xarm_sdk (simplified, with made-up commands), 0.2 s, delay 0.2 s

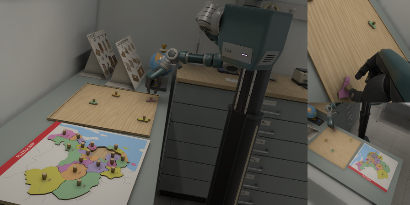R 33 -498 67, 0 -1 -100, 98 -20 0, 10, tips 15 29 124, 15 65 126, 6 43 74, -10 40 66, -21 39 59. Base. Camera 1080 677 564, -63 -70 -33, -76 63 14
arm.set_servo_cartesian([32.9, -498.2, 67.4, 179.9, 0.5, 78.3])
arm.set_gripper_position(92)
arm.move_thumb(15.1, 28.9, 124.3)
arm.move_index(15.1, 65.2, 126.0)
arm.move_middle(6.1, 43.2, 74.1)
arm.move_ring(-10.0, 40.3, 65.7)
arm.move_little(-21.1, 39.5, 59.1)
base.move(0.0, 0.0, 0.0)

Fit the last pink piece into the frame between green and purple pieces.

arm.set_servo_cartesian([27.8, -499.8, 63.8, 180.2, 0.7, 77.7])
arm.set_gripper_position(90)
arm.move_thumb(15.2, 29.3, 124.3)
arm.move_index(14.9, 65.0, 126.0)
arm.move_middle(5.8, 43.4, 73.8)
arm.move_little(-21.5, 39.3, 58.5)
base.move(0.1, 0.0, 0.0)
